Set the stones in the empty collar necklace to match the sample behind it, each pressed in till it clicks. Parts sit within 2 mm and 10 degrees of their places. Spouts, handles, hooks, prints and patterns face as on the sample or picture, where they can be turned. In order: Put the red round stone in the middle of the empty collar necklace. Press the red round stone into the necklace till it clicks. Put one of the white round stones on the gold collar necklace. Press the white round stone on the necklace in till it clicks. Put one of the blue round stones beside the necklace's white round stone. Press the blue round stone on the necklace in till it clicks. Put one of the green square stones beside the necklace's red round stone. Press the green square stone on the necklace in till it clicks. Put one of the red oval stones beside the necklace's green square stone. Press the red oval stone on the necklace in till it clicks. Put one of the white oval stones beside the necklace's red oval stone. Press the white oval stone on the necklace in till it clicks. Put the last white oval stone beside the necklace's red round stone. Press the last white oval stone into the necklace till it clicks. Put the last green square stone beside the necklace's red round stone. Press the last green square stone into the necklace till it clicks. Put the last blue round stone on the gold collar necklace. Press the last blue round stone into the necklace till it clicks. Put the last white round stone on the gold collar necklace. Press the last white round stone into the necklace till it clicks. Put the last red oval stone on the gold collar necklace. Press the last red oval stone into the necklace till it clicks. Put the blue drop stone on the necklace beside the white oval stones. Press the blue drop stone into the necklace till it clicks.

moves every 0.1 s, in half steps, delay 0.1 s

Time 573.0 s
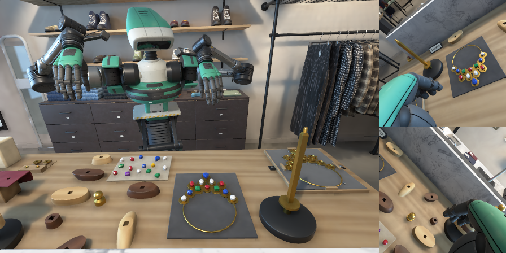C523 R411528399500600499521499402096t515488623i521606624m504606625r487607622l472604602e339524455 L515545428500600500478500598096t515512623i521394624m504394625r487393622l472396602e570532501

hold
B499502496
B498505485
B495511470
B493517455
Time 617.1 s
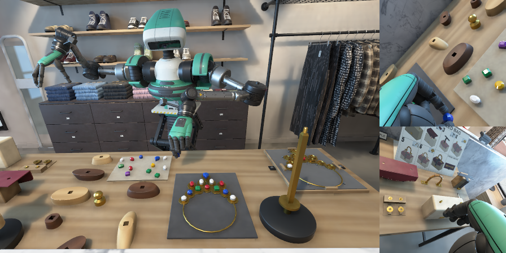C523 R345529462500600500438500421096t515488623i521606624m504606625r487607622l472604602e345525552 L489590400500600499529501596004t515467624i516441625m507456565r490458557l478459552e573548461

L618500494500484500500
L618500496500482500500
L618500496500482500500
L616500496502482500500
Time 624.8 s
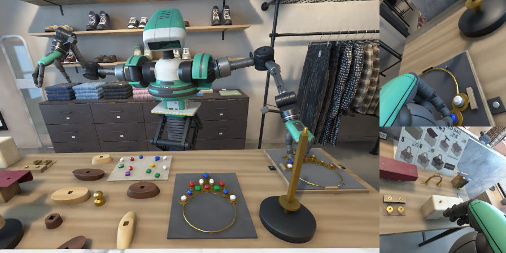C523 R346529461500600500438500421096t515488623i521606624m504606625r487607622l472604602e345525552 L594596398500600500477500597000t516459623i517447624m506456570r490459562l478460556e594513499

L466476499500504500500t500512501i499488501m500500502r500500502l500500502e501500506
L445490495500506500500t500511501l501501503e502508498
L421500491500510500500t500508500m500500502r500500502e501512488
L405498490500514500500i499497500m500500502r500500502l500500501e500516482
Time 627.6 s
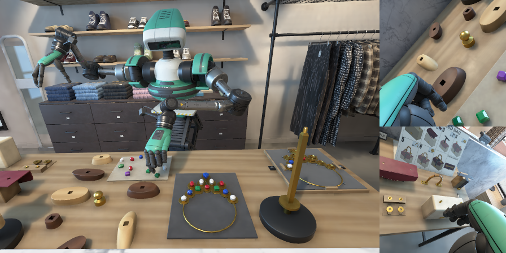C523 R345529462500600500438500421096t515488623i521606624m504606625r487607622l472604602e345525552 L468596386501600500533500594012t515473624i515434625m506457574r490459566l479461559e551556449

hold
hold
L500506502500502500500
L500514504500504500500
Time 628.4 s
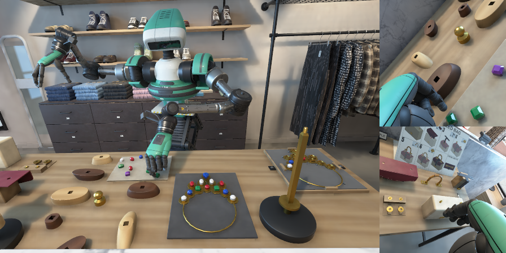C523 R345529462500600500438500421096t515488623i521606624m504606625r487607622l472604602e345525552 L468601387500600500536500593012t515473624i515434625m506457574r490459566l479461559e552557450

L500512500
L502508500
hold
hold
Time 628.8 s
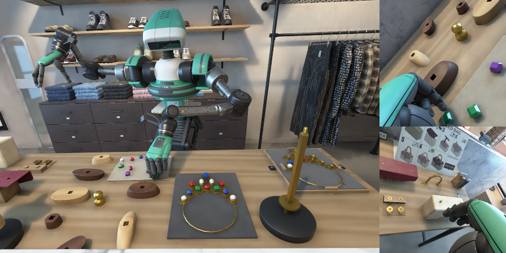C523 R345529462500600500438500421096t515488623i521606624m504606625r487607622l472604602e345525552 L468603387500600500536500593012t515473624i515434625m506457574r490459566l479461559e552558450

Lt499498500i500502500
Lt499496500i500504500
Li500504500
Lt500496500i500502500
Lt500497500i500499500
Lt500497500
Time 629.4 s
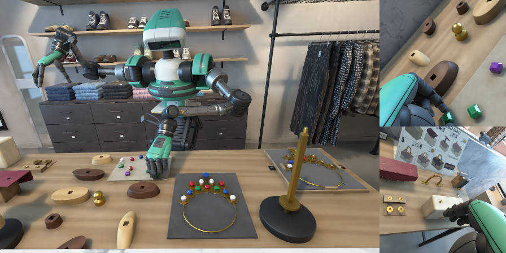C523 R345529462500600500438500421096t515488623i521606624m504606625r487607622l472604602e345525552 L468603387500600500536500593007t515469624i515437626m506457574r490459566l479461559e552558450

Lt500496500
Lt500496500
Lt500496500
Lt500496500
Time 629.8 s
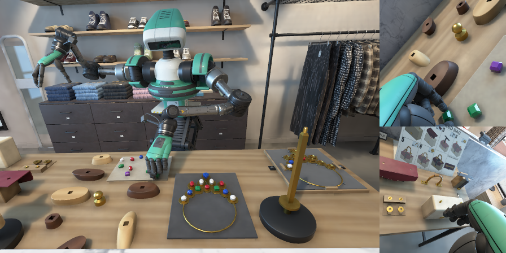C523 R345529462500600500438500421096t515488623i521606624m504606625r487607622l472604602e345525552 L468603387500600500536500593005t515466624i515435626m506457574r490459566l479461559e552558450

Lt500496500
Lt500495500
Lt500498499i500504499
Lt501494498i501508498m500500498r500500498l500500499
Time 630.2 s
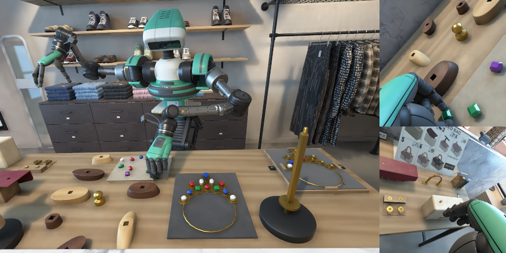C523 R345529462500600500438500421096t515488623i521606624m504606625r487607622l472604602e345525552 L468603387500600500536500593003t515464625i515435626m506457574r490459566l479461559e552558450

Lt501494497i501509498m500500497r500500497l501500497
Lt501492497m500500497
Lm500500497r500500497
Lm500500497r500500497l500500498
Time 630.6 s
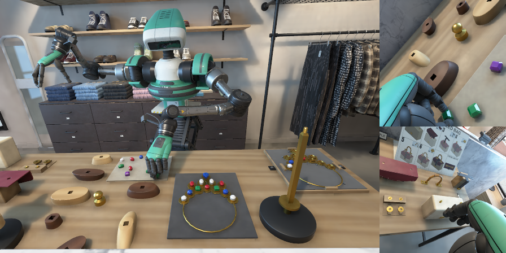C523 R345529462500600500438500421096t515488623i521606624m504606625r487607622l472604602e345525552 L468603387500600500536500593002t515464624i515437625m506457571r490459563l479461557e552558450

Lt500493498m500500497l500500498
L500500500m500500497r500500497l500500498
L500492500m500500497l500499498
L500480500
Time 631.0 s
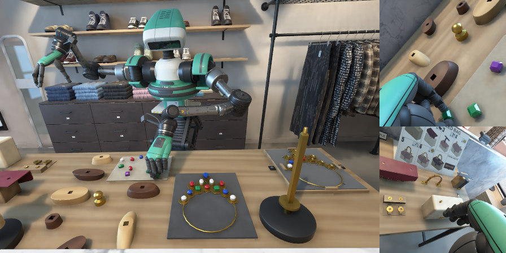C523 R345529462500600500438500421096t515488623i521606624m504606625r487607622l472604602e345525552 L468603387500600500536500593002t515464624i515437625m507456568r490460560l479461555e552558450

L502460500m500500497r500499498l500499498
L508446501
L522444504500498500500
L541456506m500499499r499499499
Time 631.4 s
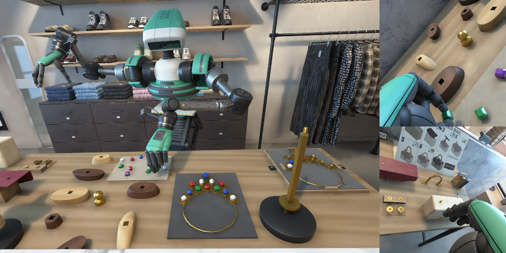C523 R345529462500600500438500421096t515488623i521606624m504606625r487607622l472604602e345525552 L469595387500600500535500594002t515464624i515437625m507456565r490459558l478459552e553556449

L567476508500496500500
L587490508500494500500
L601500511502492500500
L608500513502492500500e579464551
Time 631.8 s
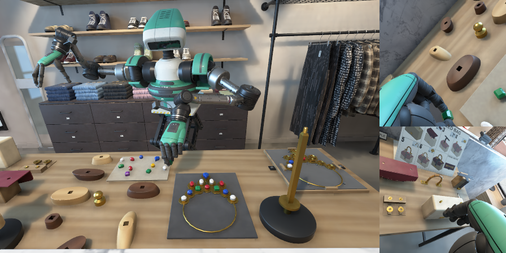C523 R345529462500600500438500421096t515488623i521606624m504606625r487607622l472604602e345525552 L483590388500600499532501595002t515464624i515437625m507455564r490458557l478459552e562552454

L610500512500490500500e577456557
L610500512500490500500
L610500512500492500500
L610500512502492500500
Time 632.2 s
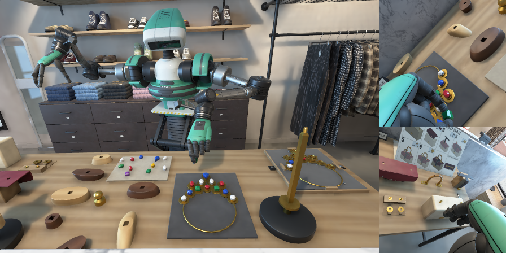C523 R345529462500600500438500421096t515488623i521606624m504606625r487607622l472604602e345525552 L505590391500600499526501597002t515464624i515437625m507455564r489458557l478459552e578544465

L610500512502492500500
L610500512500492500500
L612500512500492500500
L610500512500490500500
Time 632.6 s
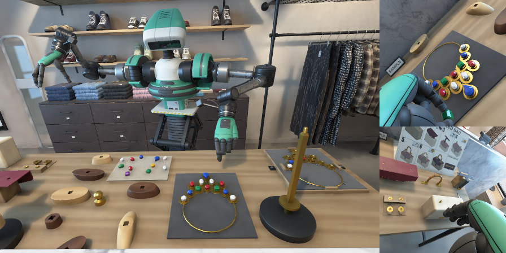C523 R345529462500600500438500421096t515488623i521606624m504606625r487607622l472604602e345525552 L528590393500600499521500598002t515464624i515437625m507455564r489458557l478459552e589532479

L609500510502490500500
L609500510500492500500
L611500510500492500500e508458549
L612500512500492500500e506466548
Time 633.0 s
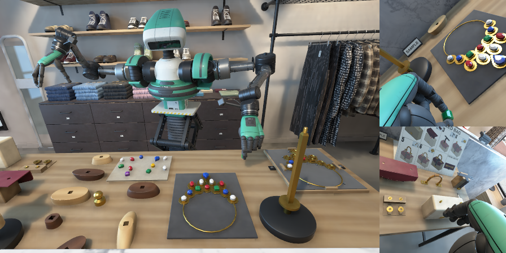C523 R345529462500600500438500421096t515488623i521606624m504606625r487607622l472604602e345525552 L550590396500600500515500599002t515464624i515437625m507455564r489458557l478459552e593520491

L610498512500490500500
L610498512500490500500
L610500512500492500500
L609502510500492500500
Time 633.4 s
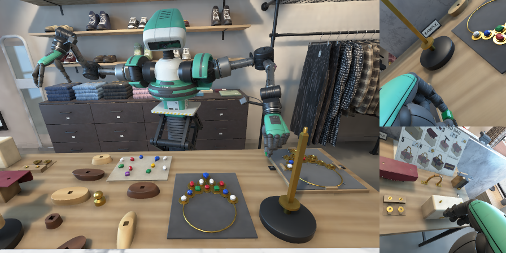C523 R345529462500600500438500421096t515488623i521606624m504606625r487607622l472604602e345525552 L572590399500600500508500600002t515464624i515437625m507455564r489458557l478459552e594514499

L605504509500492500500
L595508510500492500500
L577514509500494498500
L557520507500496498500
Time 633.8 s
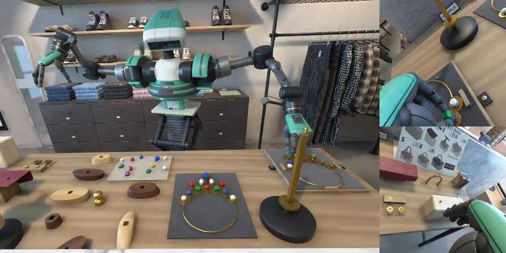C523 R346529462500600500438500421096t515488623i521606624m504606625r487607622l472604602e345525552 L593591401500600500503500600002t515464624i515437625m507455564r489458557l478459552e594512503

L532520503t502493498
L516514501500498500500
hold
hold
